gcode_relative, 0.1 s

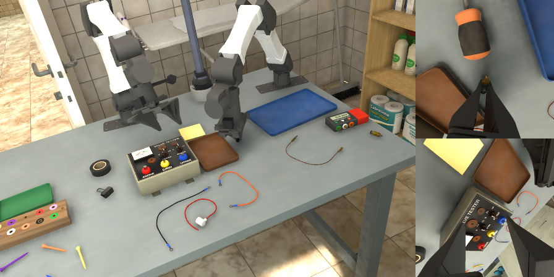R 340 -169 936, 37 18 -91, 48 80 35, 75. L 349 35 836, 5 -1 -100, 50 86 2, 11. Camera 1297 -189 1515, -82 11 -57, 23 96 -14

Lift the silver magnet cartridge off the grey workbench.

T1 G91 G1 X1.9 Y20.5 Z-2.8 A0.2 B1.5 C0.3 S75.0
T2 G91 G1 X-0.3 Y0.3 Z-1.1 A0.0 B0.0 C0.0 S1.4
